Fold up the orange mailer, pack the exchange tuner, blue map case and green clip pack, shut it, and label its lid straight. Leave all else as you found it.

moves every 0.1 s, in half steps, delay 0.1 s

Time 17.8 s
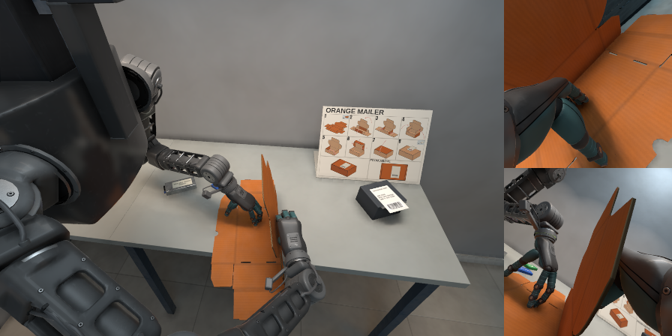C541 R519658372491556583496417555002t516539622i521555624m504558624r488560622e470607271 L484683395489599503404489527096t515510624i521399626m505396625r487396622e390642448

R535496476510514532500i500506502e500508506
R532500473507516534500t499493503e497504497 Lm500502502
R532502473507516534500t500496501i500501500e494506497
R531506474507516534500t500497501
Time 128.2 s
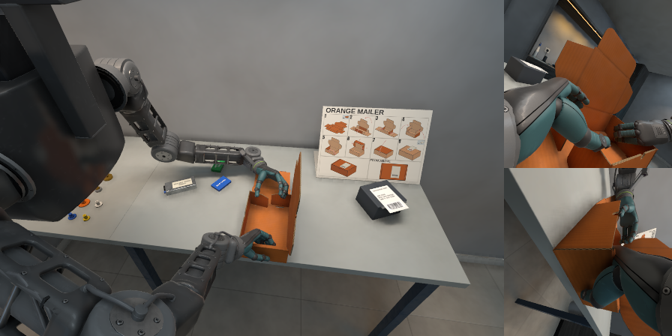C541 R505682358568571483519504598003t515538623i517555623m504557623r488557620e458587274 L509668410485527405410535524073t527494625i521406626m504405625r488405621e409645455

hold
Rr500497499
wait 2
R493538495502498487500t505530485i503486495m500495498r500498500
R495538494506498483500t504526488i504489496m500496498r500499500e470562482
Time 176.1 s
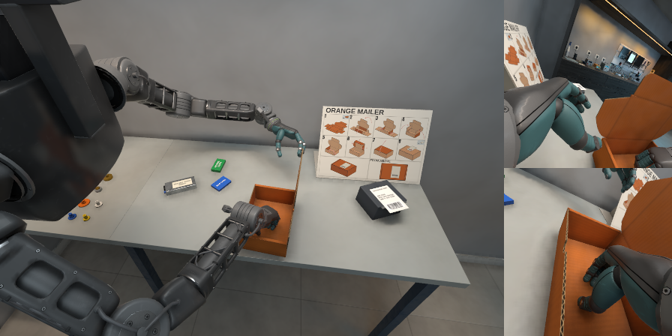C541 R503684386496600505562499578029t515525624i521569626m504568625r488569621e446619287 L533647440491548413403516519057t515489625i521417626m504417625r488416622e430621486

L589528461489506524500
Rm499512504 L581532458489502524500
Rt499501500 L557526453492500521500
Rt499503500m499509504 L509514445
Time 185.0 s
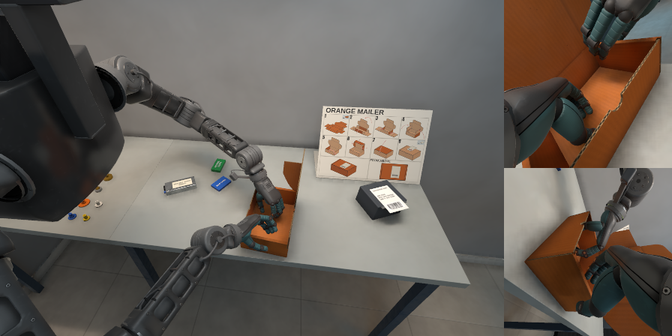C541 R505668365563577497527482595042t515518624i521575625m504575625r487575622e428622264 L507685401496600494427501568028t515475624i521431625m504431625r488431622e428624484

R496454490514504533500
R495456488519510529500 Lt496502500
R492464486523516525500 Lm500497502
R491470484526520519500 Lt496502501
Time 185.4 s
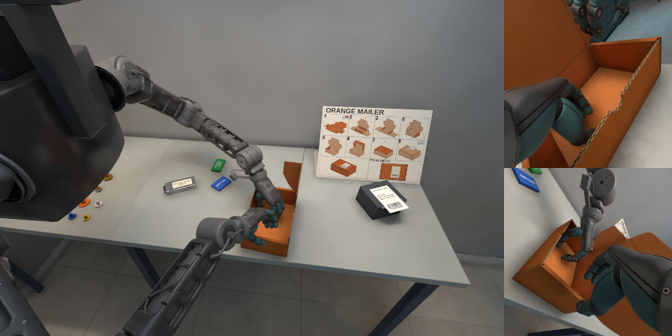C541 R504658363545589504535478591042t515518624i521575625m504575625r487575622e430615259 L507685401496600494427501568029t515475624i521431625m504431625r488431622e428624484

R489476483525524515500
R489476483525524512500 Lt497502501
R488478481525526512500 L494520508
R489478480525526512500 Lt498503500
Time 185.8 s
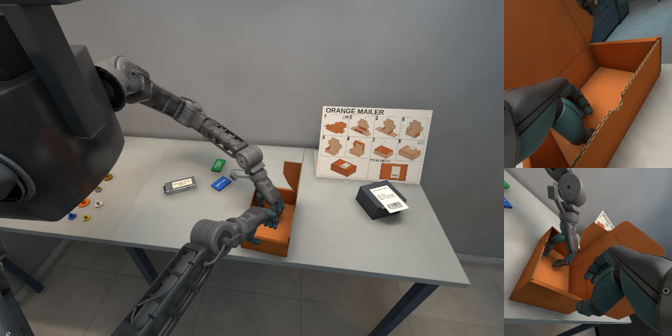C541 R501653360537592514550468580042t515518624i521575625m504575625r487575622e425617257 L507685401496600494427501568029t514475625i521431625m504431625r488431622e428624484

R489478483525524512500
R489478483525524512500 Lt499503500m499498502
R489478483524526511500
R488478481524526511500
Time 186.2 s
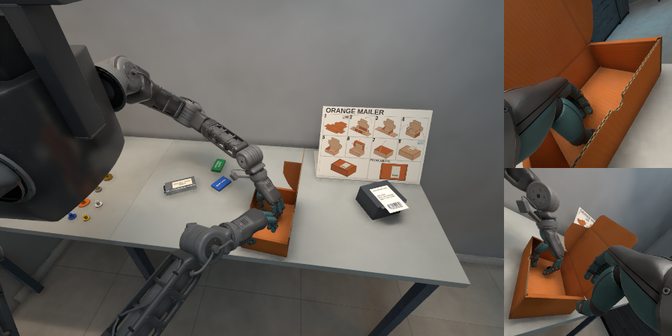C541 R499648356532591526569459560042t515518624i521575625m504575625r487575622e415621254 L507685401496600494427501568029t514476624i521431625m504431625r488431622e428624484

R489478483525524512500
R492478483525524512500
R495474486526524511500 Lt500502501
R498472489528522510500
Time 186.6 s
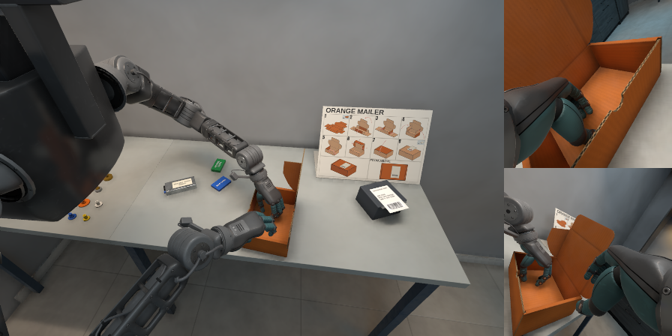C541 R497643353530588537581456539042t515518624i521575625m504575625r487575622e407624254 L507685401496600494427501568029t514476624i521431625m504431625r488431622e428624484

R506468492529520508500
R519464496531518504500e485516514
R531458504534516501500e498520521
R539454510534514498500e504524531 Lt501502500m499497501
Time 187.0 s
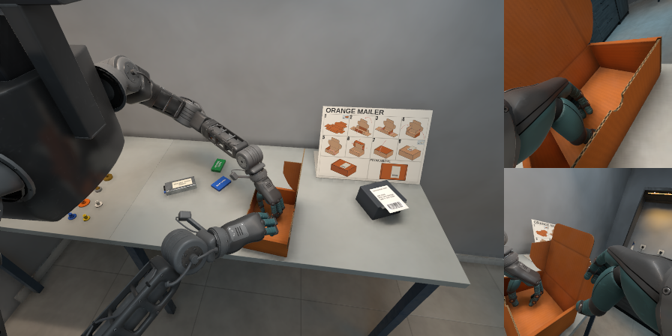C541 R500635352532580551587454517042t515518624i521575625m504575625r487575622e404628257 L507685401496600494427501568029t514475625i521431625m504431626r488431622e428624484

R545450513535512497500e510528540
R548452513535510497500
R548452513535510497500
R546450515534512496500 Lm500497502
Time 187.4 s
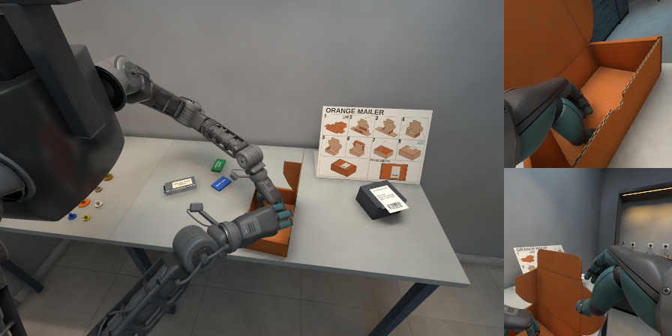C541 R510624355538564567587451497042t515518624i521575625m504575625r487575622e407633266 L507685401496600495427501568029t515475624i521431625m504431625r488431622e428624484

R547452516534512496500
R543456514534510496500
R527472508523506498500
hold
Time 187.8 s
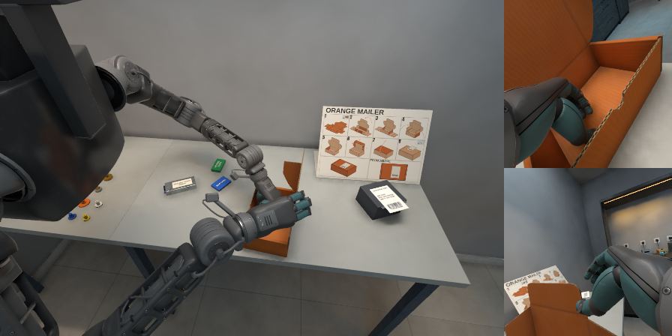C541 R520613358545544577585451479042t515518624i521575625m504575625r487575622e409639277 L507685402496600495427501568029t516475624i521431625m504431625r488431622e428624484

R499500499500502500500
R497502500
Lt499502501
Lm500498502
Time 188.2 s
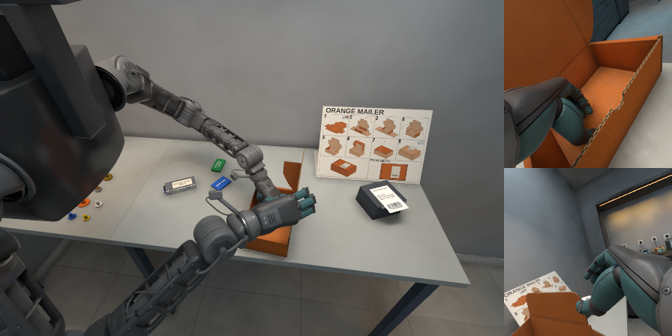C541 R521612358546544577584451477042t515518624i521575625m504575625r487575622e409639278 L507685402496600495427501568029t516475624i521431625m504431625r488431622e428624484

Lt499503501
hold
hold
Lt498503501
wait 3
R505516523 Lt498503500
R512530546500498500500t500506500i500496500m500496500r500495500
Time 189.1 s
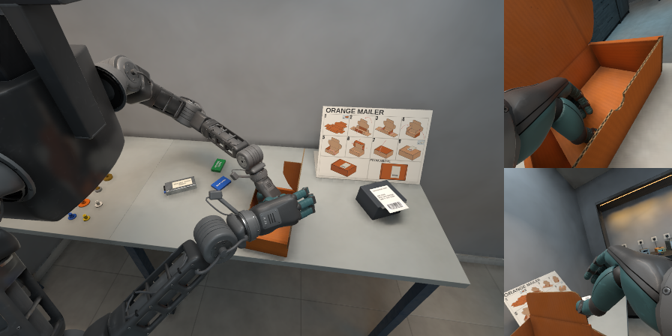C541 R521613358546544577584451477042t515518624i521575625m504575625r487575622e409639278 L507685401496600495427501568028t516475625i521431625m504431625r488431622e428624484

R515538560 Lt498503500
R512534554i500496500m500496500r500495500
R504522534t500505500i500496500m500496500r500495500 Lm499497502
R499510514t500504500i500496500m500496500r500495500
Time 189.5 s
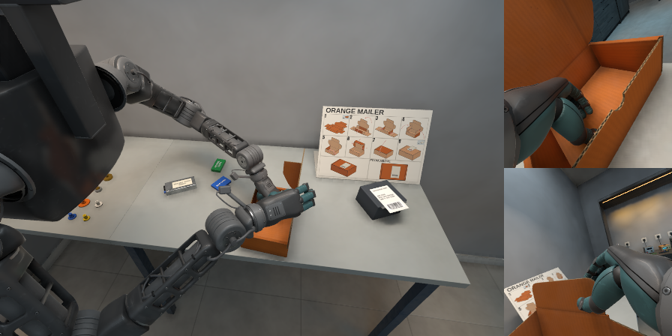C541 R524620370545544578584451478031t515524625i521570625m504571625r487569622e411643289 L507685402496600495427501568029t516475624i521431625m504431625r488431622e428624483

Rt500504500i500496500m500496500r500495500 Lt497503500
Rt500505500i500496500m500496500r500495500
R499500499t500505500i500496500m500496500r500495500
Rt500505500i500496500m500496500r500495500
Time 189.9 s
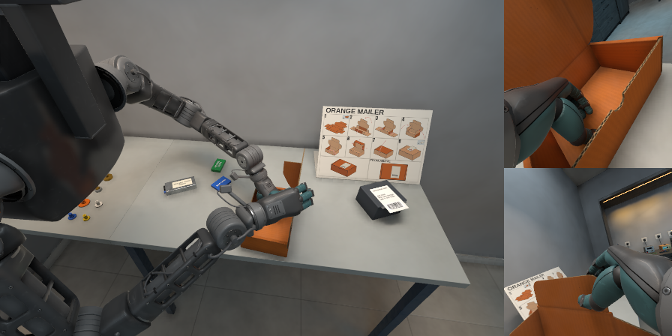C541 R524620370545544578584451478022t515529625i521566625m504566625r487563622e411643290 L507685401497600494427501568029t515476624i521431625m504431625r488431622e428624484

Rt500505500i500496500m500496500r500494500
Rt500505500i500496500m500496500r500494500
Rt500505500i500495500m500496500r500494500 Lm500496501
Rt500505500i500495500m500496500r500494500
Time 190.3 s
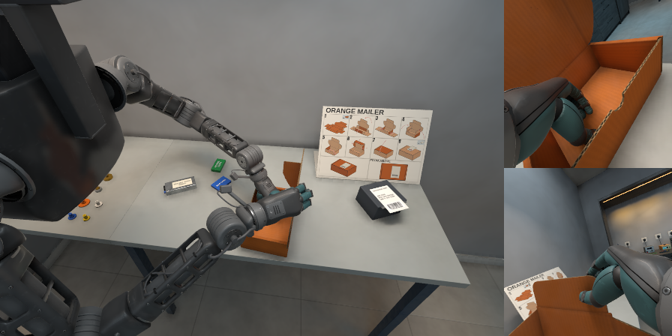C541 R524620370545544578584451478009t515536625i521560625m504560625r487556622e411643289 L507685401497600494427501568029t515476624i521431625m504431625r488431622e428624484

Rt500505500i500495500m500496500 Lt498502501m501496502
R496502501499500496500t500502500i500499500m500495500 Lt499502500m500498501
R489504502496500484500t500500499m500495500 Lt500495499i500503499m500501500
R480506505494500473500i500500499m500495500 Lt500489498i500506499m500503500
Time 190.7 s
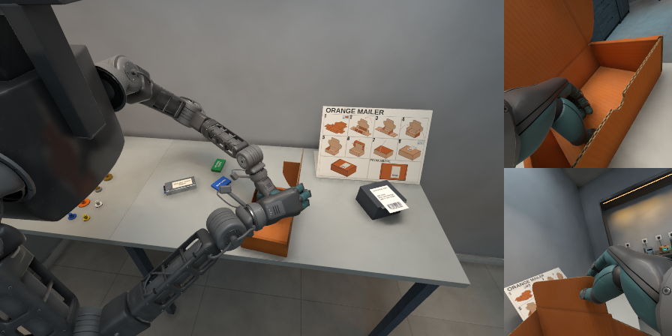C541 R524620370548542577582447479004t515538625i521559626m504555625r487551622e410643290 L507685402496600495427501568029t515475624i521432625m504431625r488431622e428624484

R476508506493500466500t500503499i500497499m501500500 Lt501486497i500507498m500504499
R476510506490500463500t501518494i499489496m500498498 Lt501485496i500506498m500505499
R476512506490498463500t503532486i499480492m501494496 Lt500494499i500502500m500504500
R476516506490498463500t504539478i498473488m500490495 Lt499513503i500493502m500499502
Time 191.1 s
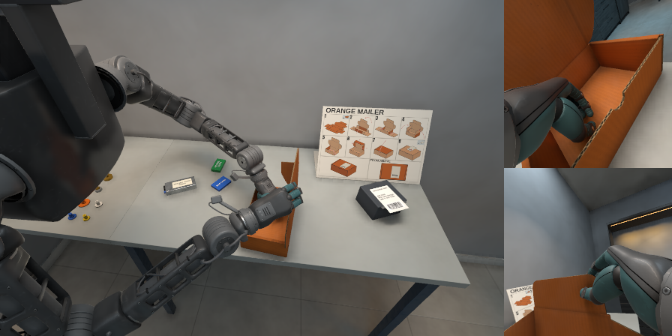C541 R520621371556535575568429482000t517541624i521560626m504552624r487551622e404645292 L507686401497600494427501568010t516461621i521439623m504432623r488431622e428624483

R479518506492500461500t503536479i498472487 Lm500499503
R479520506492500461500i497471486 Lt499513503i500492502
R483522505490500463500t500533480 Lt499512502i500495501m500498503
R486526505490500463500m502493496 Lt499511502i500498500
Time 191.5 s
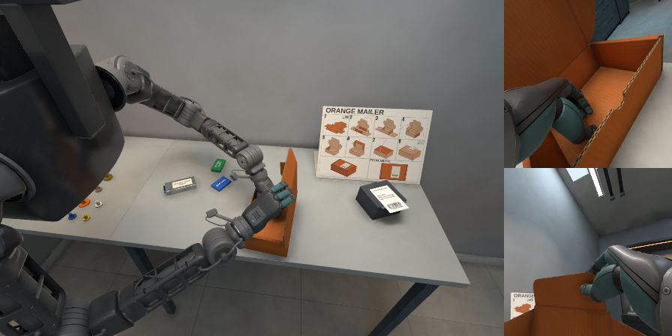C541 R516623372564523573546412488000t519545623i522560626m503550623r487551622e398647295 L507685401497600494427502568022t516469623i521432625m504432624r488431622e428624484

R487530504490500463500 Lt499511502i500499500
R490534504490500463500t498531482m501492495 Lt498510502i500501500m499497502
R493536504490502463500t498529482i498470485m500490494 Lt498510502
R494536503490502463500 Lt498510501m499496502
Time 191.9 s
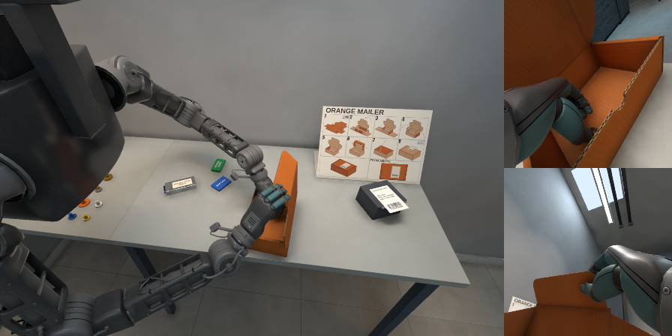C541 R514627372569508572516401495000t519547622i521560626m503553624r487551622e398648299 L507685401496600494427501568027t515474624i521431625m504433625r488431622e428624483

R496538501490500466500t498528483i498470485m502487493 Lt499510501
R500538500490500466500
R503536497490500466500i499471486m503485492r502493497 Lm500496502
R504534499490500466500
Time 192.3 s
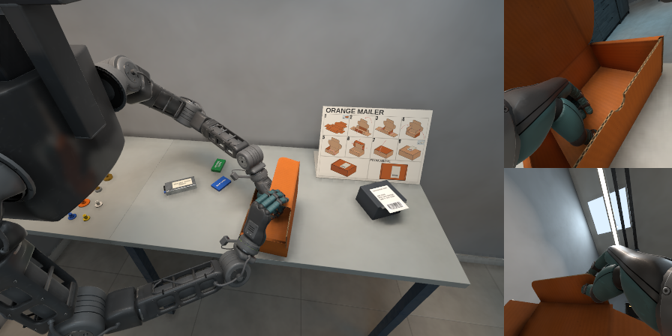C541 R513631373570495571492400501000t517546622i521558625m502555625r487553623e402647302 L507685401496600495427501568030t514476624i521431625m504432625r488431622e428624483

R506534497489500464500i498474487m503484491r502491496 Lm500495502
R509534498490500466500
R511534498489500467500 Lt500505501
R510532496491500470500t500525488i498482492m503487493r501492496 Lm499495502
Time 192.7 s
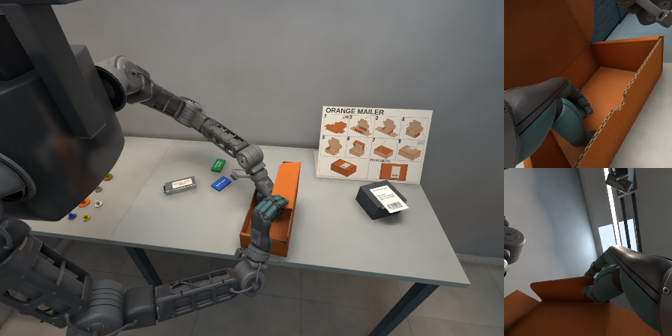C541 R515636372566480572462408509000t515544623i522556625m501555625r487554623e415644305 L507685402496600495427501568032t514478624i521431625m504432625r488431622e428624484

R506524497495500483500t500509497i499495498m502495498r501497499 Lt501503501
R501514499497500500500t501500499i499502500m501501500r501500500
R494502500502500520500t501499499i499505500m501503500r501502499 Lt501501501
R490490501506500533500t501496499i500506500m500504499r500504499e449520495 Lt501500501
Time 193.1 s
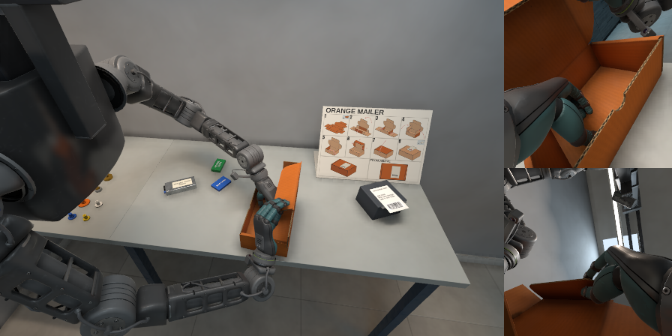C541 R515638372565478573458410511001t515542623i522558625m501558626r487558624e417643305 L507685402496600495427501568033t515479625i521431625m504431625r488431622e428624484

R489484502508500539500t500480501i500517500m501513499r499519499e439520493
R490480501510502540500t500478501i500522499m501517499r500521497e447514481 Lt501499501
R490478498510502540500i499520498m502517499r501515498e455508469 Lt501499500
R487478495510500537500t500492500i498513498m502508500r501503499
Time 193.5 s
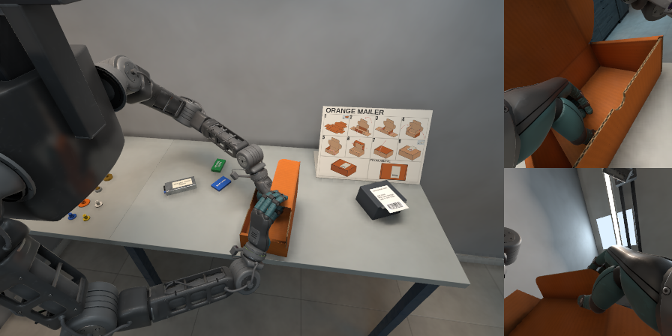C541 R514635373569490571480402505037t516524624i522578625m502573624r487577622e408646303 L507685402496600495427500568032t515478625i521431625m504430626r488431622e428624484

R486478491509500533500i498502500m502500501 Lm500498501
R485478487507500531500t499493500i499499501m501502501r500503500 Lt501498499
R477476472507500529500i500495502r500504500
R466476458506500527500t500493500i501499501m500506500r500506500 Lt501497499m500499501
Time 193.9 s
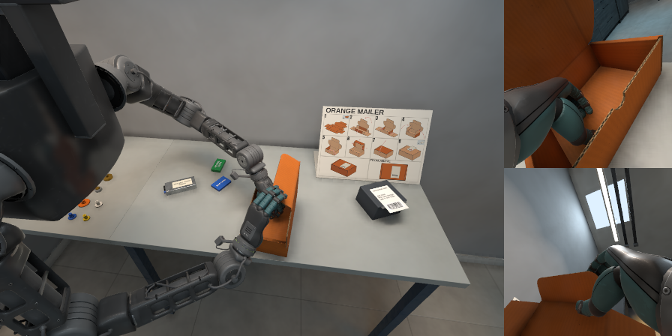C541 R510630370570504571507400498051t515515624i520583625m504579625r488580621e397647296 L507685402496600495427501568032t515478625i521431625m504430625r488431622e428624484

R460480445507500529500
R461488440509500530500 Lt501496500
R475500449509500533500
R493512463509500536500 Lt501495500m500500502
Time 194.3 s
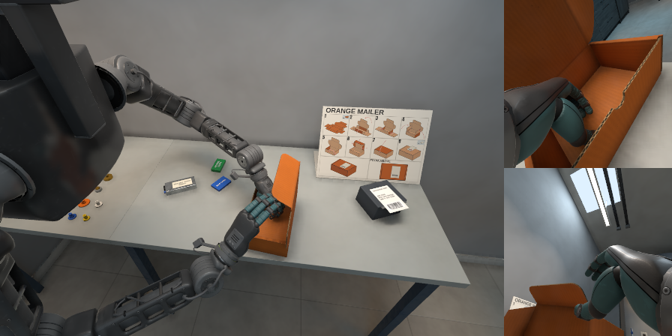C541 R503628359568515572529405493057t515512624i521583625m504583625r488583622e385645285 L507685402496600495427501568032t515478625i521431625m504429625r488431622e428624484

R505520470510502537500
R510522472510502537500 Lt501494500
R508522473510500537500 Lm500500501
R508522473507500537500 Lt501493499m500501501
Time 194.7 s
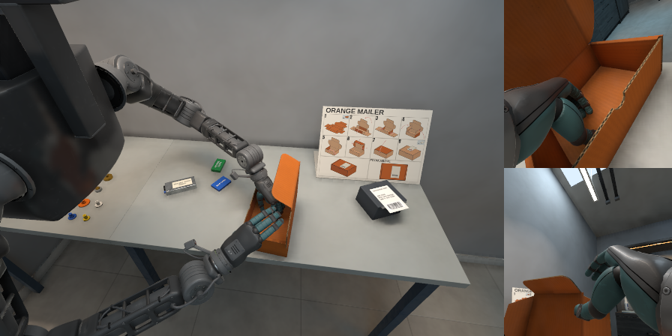C541 R504632353562527574554417486057t515511624i521583625m504583625r488583622e383643279 L507685402496600495427501568032t515477625i521431625m504430626r488431622e428624484

R508522473507500537500
R509522475508500539500
R511522474510502537500 Lt501494499
R510524472509502536500 Lm500501501
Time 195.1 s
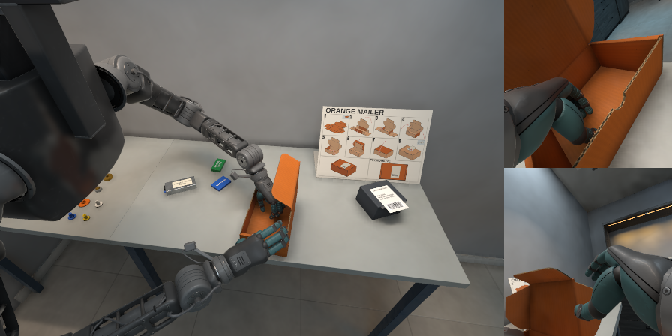C541 R506637348553538576574436481057t515511624i521583625m504583625r488583622e385640272 L507685402497600495427501568028t516474624i521431625m504431625r488431622e428624484

R508524473507500537500
R508522473508500539500 Lt500498499m499501501
R511522474508500539500
R509524475510500537500 Lt500499500
